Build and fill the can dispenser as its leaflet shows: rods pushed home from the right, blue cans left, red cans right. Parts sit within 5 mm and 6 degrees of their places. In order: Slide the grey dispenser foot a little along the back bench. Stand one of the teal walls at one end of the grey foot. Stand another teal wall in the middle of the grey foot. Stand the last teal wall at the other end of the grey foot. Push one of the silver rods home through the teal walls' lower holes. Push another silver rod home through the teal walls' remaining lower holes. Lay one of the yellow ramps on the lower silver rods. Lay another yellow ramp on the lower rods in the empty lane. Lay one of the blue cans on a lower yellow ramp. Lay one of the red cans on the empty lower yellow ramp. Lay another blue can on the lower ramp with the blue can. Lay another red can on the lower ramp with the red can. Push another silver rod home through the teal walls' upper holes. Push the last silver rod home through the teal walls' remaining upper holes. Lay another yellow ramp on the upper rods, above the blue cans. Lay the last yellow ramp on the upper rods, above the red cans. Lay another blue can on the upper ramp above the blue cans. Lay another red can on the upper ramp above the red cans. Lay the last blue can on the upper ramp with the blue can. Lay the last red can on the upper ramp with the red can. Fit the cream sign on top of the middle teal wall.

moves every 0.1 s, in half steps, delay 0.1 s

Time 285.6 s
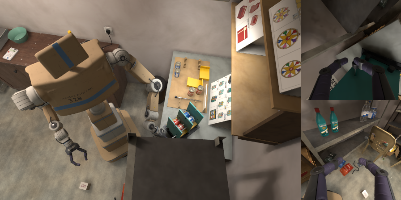C564 R375827292553552433423494436040t500471646i500528647e311774387 L531832331564572473454564562013t500515646i500485646e499760407

L523498521
L517496515
L513496513
L515496514
L517498515
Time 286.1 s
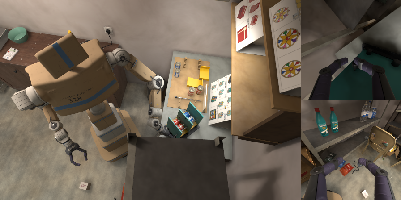C564 R375827292553552433423494436040t500471646i500528647e311774387 L537832335564572472454564562013t500515646i500485646e502759412

L517496515
L511496510
hold
hold
L497496501
L493494501
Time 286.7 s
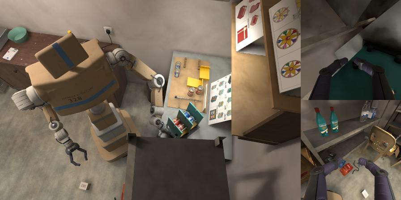C564 R375827292552552433423494436040t500471646i500528647e311774387 L540832337564572472454564562013t500515646i500485646e503759414

L479488498
L460478496
L438464507502502501500
L424456527506504501500
L418466548511506501500
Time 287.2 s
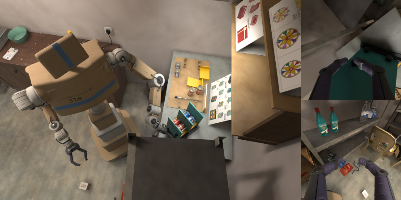C564 R375827292553552433423494436040t500471646i500528647e311774387 L530827338563573472455563563013t500515646i500485646e503759416

L419480564514508503500
L425490579521510504500
L436496587523512503500
L453504597527514504500
L479512601526514506500
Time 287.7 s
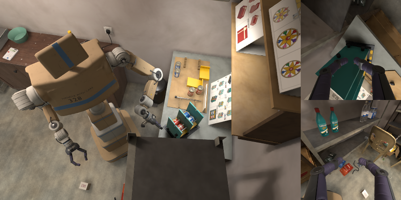C564 R375827292553552433423494436040t500471646i500528647e311774387 L511823357558578478460551576013t500515646i500485646e501763429

L502522604526514506500
L521526602523516503500
L532530597518520500500
L541532592514524498500e568408538
L546532590511526496500e573394519
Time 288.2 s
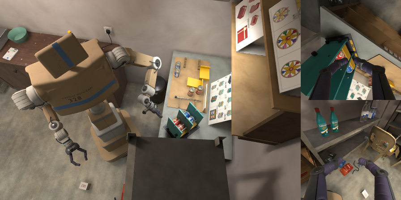C564 R375826292553552433423494436040t500471646i500528647e311774386 L515830383553583485472534590013t500515646i500485646e499759451

L553532596511526496500e551406523
L553526596513524497500e526428529
L554522594514524498500
L559520592515524501500
L563522589514522503500
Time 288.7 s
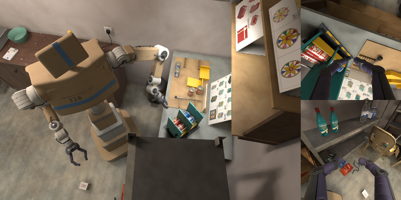C564 R375827292553552433423494436040t500471646i500528647e311774386 L529838408551584483494523597013t500515646i500485646e511737457

L564520581514518503500
L571522578513518500500
L574526571513516497500
L578528564509514496500
L574526553506512496500
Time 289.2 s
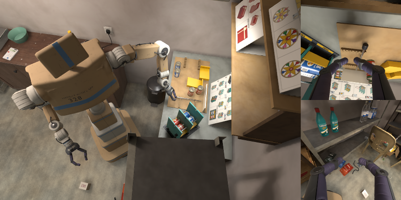C564 R375826292553552433423494436040t500471646i500528647e311774386 L549846428549586485510511599013t500515646i500485646e512731460

L565522539504508496500
L551516528503506495500
L536510518
L518502509
L504498502501500498500
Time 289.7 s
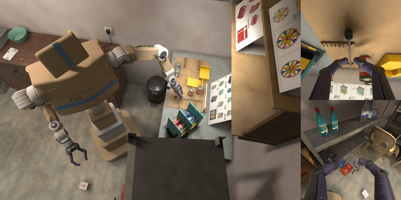C564 R375826292553552433423494436040t500471646i500528647e311774386 L563851437550585484517509598013t500515646i500485646e510738458

hold
hold
hold
L507510495
L516522490
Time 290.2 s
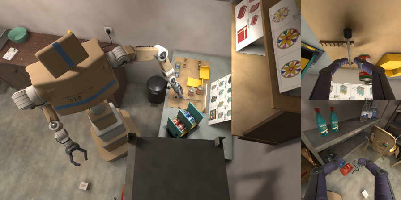C564 R375826292553552433423494436040t500471646i500528647e311774386 L564851437551585484517508598013t500515646i500485646e509739458

L520526487499502497500
L518526491
L514522494
L512518495
L509516496
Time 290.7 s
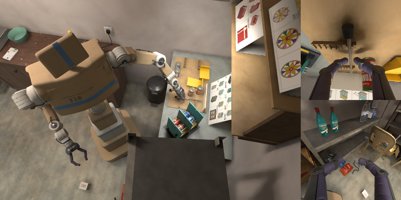C564 R375826292552552433423494436040t500471646i500528647e311774386 L569859434551584483518509598013t500515646i500485646e506749452

L506514496
hold
hold
L499496502
hold
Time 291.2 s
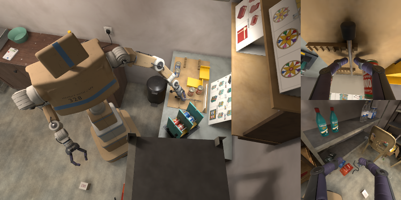C564 R375827292552552433423494436040t500471646i500528647e311774386 L570862433551584483518509598013t500515646i500485646e504755448

hold
Lt500496500i500505500
hold
Lt500496500i500505500
Lt500496501i500505500
Lt500501500i500502499
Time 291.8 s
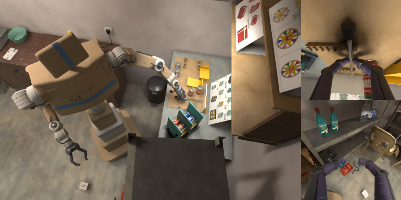C564 R375827292552552433423494436040t500471646i500528647e311774386 L570862433551584483518508598006t500512646i500489647e504755448

Lt500497498i500506497
Lt500494497i500510495
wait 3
L497492501
L497478501
L497462501
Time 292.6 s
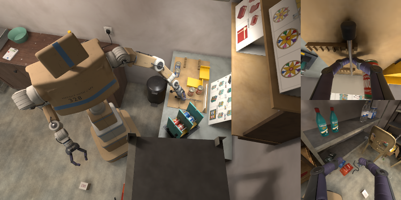C564 R375827292552552433423494436040t500471646i500528647e311774386 L570862433551584483518508598003t500510646i500490646e504755448

L497452501
L498446499
L498454499
L496468498
L496482498
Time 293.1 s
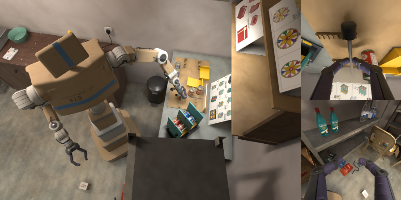C564 R375826292553552433423494436040t500471646i500528647e311774386 L570851434552584484518508598003t500510646i500490646e509742455

hold
L497496501
hold
L494496499t500493497i500511496
L476494490497496501500t500489495i500517492
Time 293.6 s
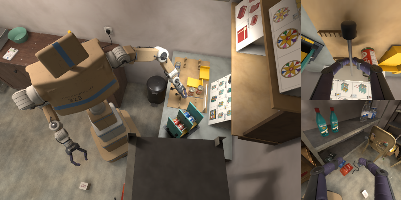C564 R375827292552552433423494436040t500471646i500528647e311774386 L570849433551584483518508598003t500510646i500490646e510740456

L454492479493490501500t500487494i500519491
L433488469491486500500i500519491
L417488461489484499500e506484505
L409486454488482501500e503492504
L407488449490480502500e500500500
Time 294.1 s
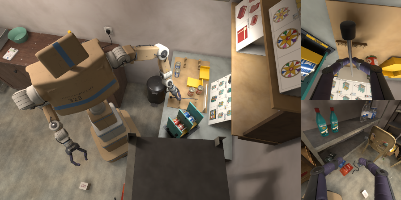C564 R375827292552552433423494436040t500471646i500528647e311774386 L555848426553583483507515599002t500510645i500491646e511736458

L409486445492478503500e496510498
L409486441494476504500
L412486438496476504500
L417486429496476503500
L424486424499478502500
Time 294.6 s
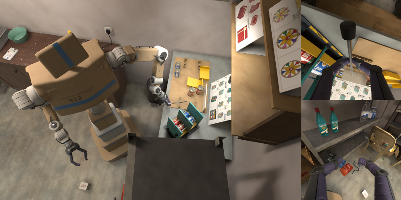C564 R375826292552552433423494436040t500471646i500528647e311774386 L532844411553584489486521597002t500510645i500491646e510740457

L429486418499478502500
L434486413497480501500
L438486413496482498500
L437486411496484498500
L439486411496486498500
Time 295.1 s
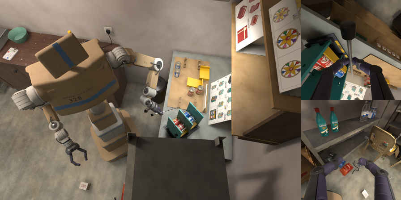C564 R375827292552552433423494436040t500471646i500528647e311774387 L515841389554584497469523592002t500510645i500491646e502757448

L439484411496486500500
L439482411496488500500
L437482415495490502500
L432482417493490501500
L433480419492488503500
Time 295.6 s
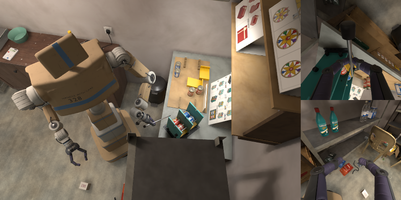C564 R375827292552552433423494436040t500471646i500528647e311774387 L499838366553585500458527587002t500510645i500491646e489772430

L438478418494488504500
L465478413496486500500
L495480408496484494500
L525484419498484490500
L542486434499486488500
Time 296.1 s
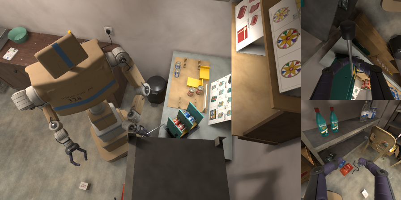C564 R375827292552552433423494436040t500471646i500528647e311774387 L490833343555584503448531580002t500510645i500491646e479774407

L539490457500490491500
L530492475498494495500
L517496488
hold
hold
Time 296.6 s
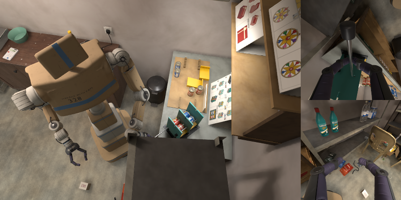C564 R375827292553552433423494436040t500471646i500528647e311774387 L498832334559580508444534576002t500510645i500491646e478769394

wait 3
L500498504
hold
L501498503
hold
hold
L500498509501500498500
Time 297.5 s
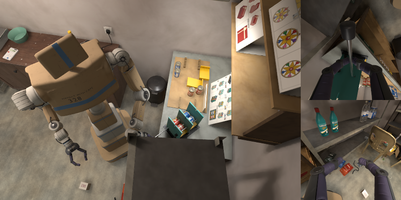C564 R375827292553552433423494436040t500471646i500528647e311774387 L499832334559580507444534576002t500510645i500491646e479769394

L502500514
L503502517
L501502516
L503502517
L501502516
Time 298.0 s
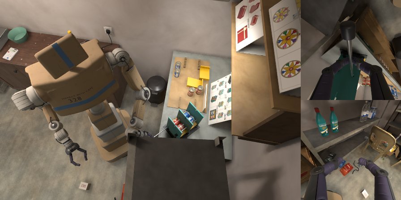C564 R375827292553552433423494436040t500471646i500528647e311774387 L499833337559580507445534576002t500510645i500491646e480770396

hold
hold
hold
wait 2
L501498503
L503498504500502500500
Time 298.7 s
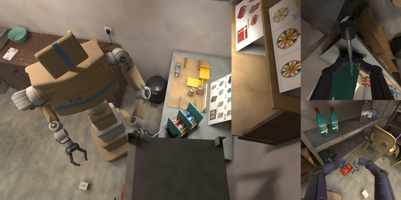C564 R375827292553552433423494436040t500471646i500528647e311774387 L499834338559580508445534576002t500510645i500491646e480770398

L506498505
L506498505
L506500505
L508500506
L507498508
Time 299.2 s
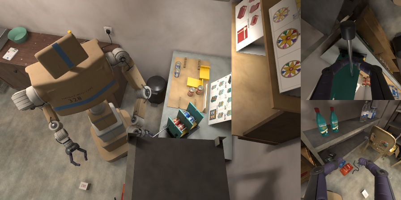C564 R375827292553552433423494436040t500471646i500528647e311774387 L501834339560580507445534577002t500510645i500491646e481770399

L507496508t500487493
hold
hold
hold
L515496514
